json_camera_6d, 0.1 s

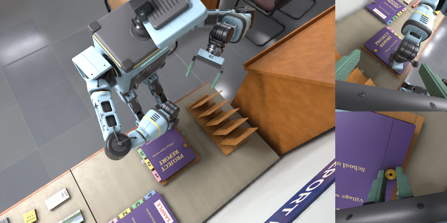R 17 82 1226, 2 43 90, 45 -81 38, 19. L 143 -137 940, -38 87 31, -89 -43 13, 110. Base. Camera 1195, -2 -43 -90
{"right": {"position": [0.017, 0.082, 1.226], "rotation": [-0.891, -0.401, 0.214, 0.454, -0.807, 0.377], "gripper": 0.019}, "left": {"position": [0.143, -0.137, 0.940], "rotation": [-0.245, 0.230, -0.942, -0.893, -0.433, 0.126], "gripper": 0.110}, "base": [0.000, 0.000, 0.000]}

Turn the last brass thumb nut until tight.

{"right": {"position": [0.017, 0.082, 1.226], "rotation": [-0.552, -0.748, 0.370, 0.834, -0.507, 0.219], "gripper": 0.015}, "left": {"position": [0.143, -0.137, 0.941], "rotation": [-0.245, 0.230, -0.942, -0.893, -0.433, 0.126], "gripper": 0.110}, "base": [0.000, 0.000, 0.000]}
